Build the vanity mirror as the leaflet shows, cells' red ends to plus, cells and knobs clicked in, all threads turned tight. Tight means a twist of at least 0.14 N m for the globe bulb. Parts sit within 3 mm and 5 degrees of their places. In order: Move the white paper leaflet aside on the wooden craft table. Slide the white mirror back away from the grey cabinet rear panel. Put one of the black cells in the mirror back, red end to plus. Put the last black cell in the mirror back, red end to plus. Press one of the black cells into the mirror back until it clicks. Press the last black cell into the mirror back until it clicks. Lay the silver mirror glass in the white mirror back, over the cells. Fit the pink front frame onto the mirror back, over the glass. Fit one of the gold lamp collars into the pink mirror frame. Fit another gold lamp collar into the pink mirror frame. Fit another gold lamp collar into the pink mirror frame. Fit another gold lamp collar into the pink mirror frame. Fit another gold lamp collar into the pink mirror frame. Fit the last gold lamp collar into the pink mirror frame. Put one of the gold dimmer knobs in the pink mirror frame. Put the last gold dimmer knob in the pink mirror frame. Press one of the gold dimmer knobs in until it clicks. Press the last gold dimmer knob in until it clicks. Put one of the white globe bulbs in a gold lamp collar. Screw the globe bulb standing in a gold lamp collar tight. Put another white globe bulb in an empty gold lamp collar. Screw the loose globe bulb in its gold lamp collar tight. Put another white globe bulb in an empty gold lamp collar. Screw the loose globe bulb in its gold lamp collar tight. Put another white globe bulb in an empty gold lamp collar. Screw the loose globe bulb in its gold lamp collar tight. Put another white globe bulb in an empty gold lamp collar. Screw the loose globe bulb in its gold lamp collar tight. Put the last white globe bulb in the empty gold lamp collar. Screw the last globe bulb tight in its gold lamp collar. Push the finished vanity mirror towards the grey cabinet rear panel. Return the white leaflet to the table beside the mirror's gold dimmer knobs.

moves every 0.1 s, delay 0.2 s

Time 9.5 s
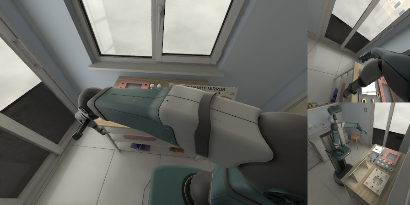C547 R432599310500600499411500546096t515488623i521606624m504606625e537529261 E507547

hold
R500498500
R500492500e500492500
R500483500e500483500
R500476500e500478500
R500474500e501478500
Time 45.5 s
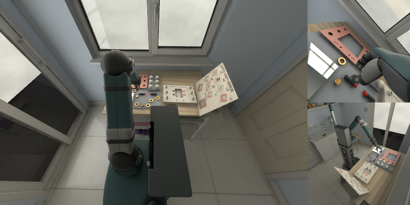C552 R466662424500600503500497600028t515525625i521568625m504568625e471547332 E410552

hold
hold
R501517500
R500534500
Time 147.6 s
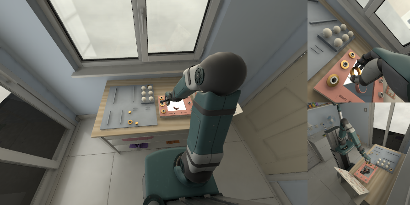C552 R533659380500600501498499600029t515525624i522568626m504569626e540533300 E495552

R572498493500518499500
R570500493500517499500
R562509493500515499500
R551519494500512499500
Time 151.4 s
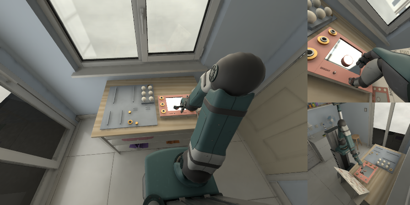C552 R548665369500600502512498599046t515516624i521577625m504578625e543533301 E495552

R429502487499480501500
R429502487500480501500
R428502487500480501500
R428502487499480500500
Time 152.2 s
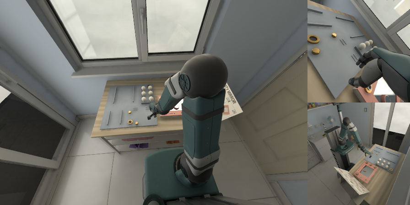C552 R488667358500600500452500588046t515516624i521577625m504578625e523535300 E495552

R429504485499484500500
R440507487499487501500
R454509489500491501500
R473507493500495501500
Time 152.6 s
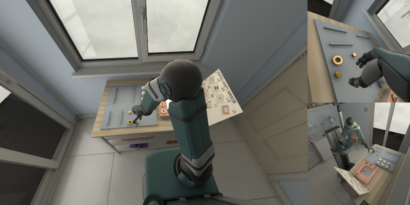C552 R461668352501600500433501575046t515516624i521577625m504578625e511539301 E495552

R489503496
hold
hold
hold
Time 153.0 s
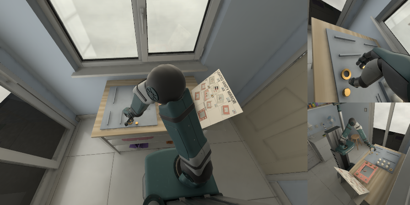C552 R454670351500600500430500572046t515516624i521577625m504578625e507541301 E495552

hold
R498510498500499500500
R495520496500498500500
R495522496
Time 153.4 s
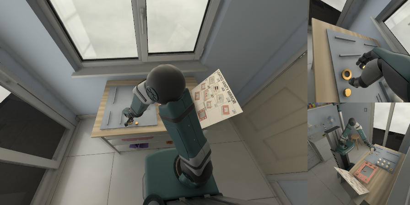C552 R453672350500600500430500571046t515516624i521577625m504578625e506542302 E495552

R497518497t500506500i500496500m500495500
R499516498
R500514499i500496500m500495500
R500508500t500504500i500496500m500495500
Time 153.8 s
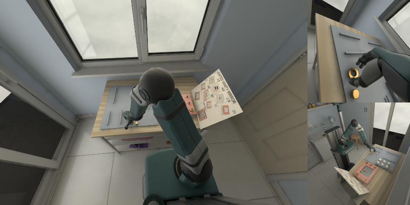C552 R452680349500600500429500570039t515520624i521574625m504574625e501547306 E495552

Rt500504500i500496500m500495500
R500500500t500504500i500496500m500495500
Rt500499500i500496501m500499500
Ri500499501
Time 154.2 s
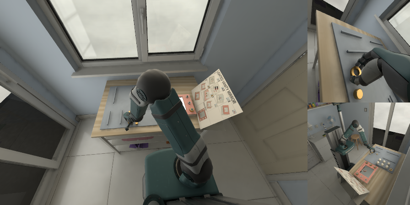C552 R452682349500600500429500570032t515523625i521570625m504570626e500548307 E495552

Rt500505499i500499500m500498499
Rt501511498i500498499m500497499
Rt501513497i500495498m500496498
R501497500m500495499
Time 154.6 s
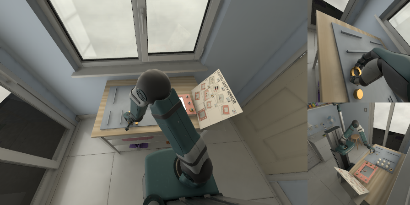C552 R452682349500600500429500570030t516524624i521569626m504569626e500548307 E495552

R503482501i499494499m500494499
R509468503500502500500t500510498
R527468509500506500500
R546476516500511500500
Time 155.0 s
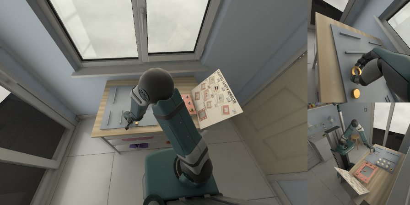C552 R454675349500600500430500571028t516525624i521569625m504569626e504544304 E495552

R559487520500514500500
R565493522500516500500
R567496523500517500500
R568497524500518499500
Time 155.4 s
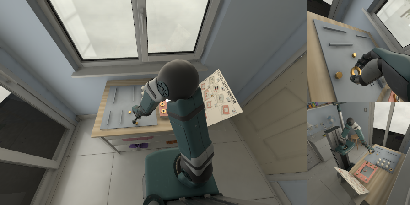C552 R475668357500600500445500583029t516525624i521568626m504569626e517537302 E495552

R569497523500518499500
R570497524500519499500
R571497523500519499500
R570497524500519499500
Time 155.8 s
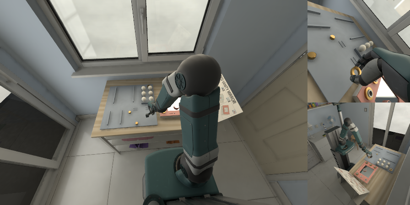C552 R502667366499600500468500595029t516525624i521568626m504569626e528535303 E495552

R570496524500519499500t499510498i500495498m501494498
R571497523501518499500
R571497522501517499500
R571497522500517499500
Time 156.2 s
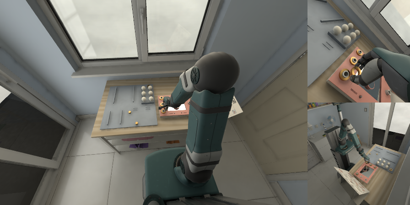C552 R530665376499600500495500600029t515525624i521568625m504569626e538535305 E495552

R571496523500516499500
R570497522500515499500
R568500521500514499500
R563504519500513499500
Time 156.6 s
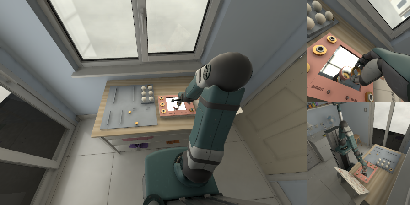C552 R561664386500600500520500598029t515525624i521568625m504569626e548538309 E495552

R551511515501510499500
R537516510501507499500
R521512505
hold
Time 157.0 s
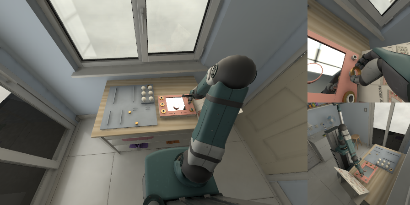C552 R579668392500600500533500594029t515525624i521568625m504569626e556543315 E495552

R503500500
hold
hold
hold
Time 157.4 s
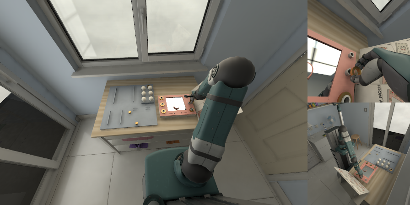C552 R580669393500600500533500594029t515525624i521568625m504569626e557544316 E495552

R494502501499495498500
R489504503498490495500
R490506503498491495500
R493506502498494497500
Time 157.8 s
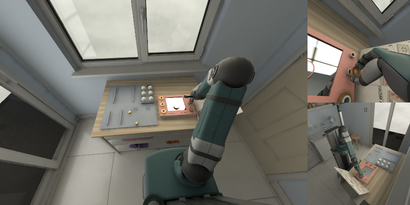C552 R578669393504600499526500596029t515525624i521568625m504569626e557544317 E495552

R496506501499497499500
R498507500
R500509500
R500512499t500508499i500497500m500495499
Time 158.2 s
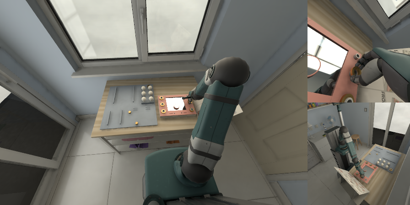C552 R577672394507600498521500598029t515525624i521568625m504569626e556546319 E495552

Rt500503500i500499500m500498500
Rt500499500i500501500m500501500
R500501500t500497500i500504500m500503500
R501501500t500495500i500506500m500505500
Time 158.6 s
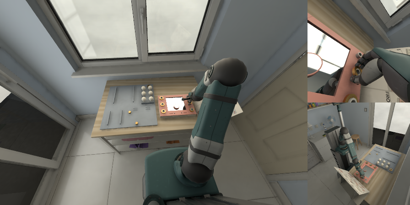C552 R576675393506600498521501598030t515523625i521568625m504570626e557547321 E495552

Rt500494499i500507500m500506499
Rt500496499i500504500m500504499
R499500500t500498500
R499500500
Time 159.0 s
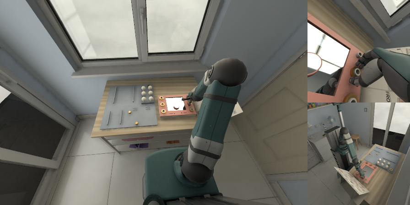C552 R577675393506600498521501598042t515518624i521575625m504576625e557548321 E495552

hold
hold
R498483502500499500500t500499500i500503500m500502500
R493467505500498500500
R478467516500495500500
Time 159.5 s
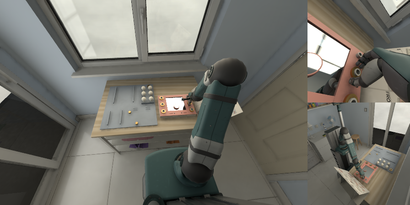C552 R576675393506600498521501598043t515517624i521575625m504576625e556546319 E495552

R462477528501492501500t500499500
R452488537501490501500
R446494540501490501500
R444496540501490502500
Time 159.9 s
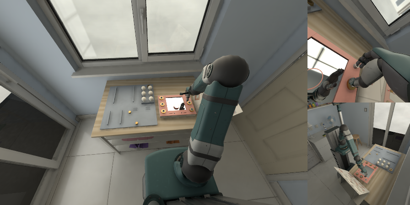C552 R565663402506600499512500599047t515516624i522578625m504578625e550544317 E495552

R444497540501491502500
R444497540501491502500
R443497541501491502500
R443497541501492502500
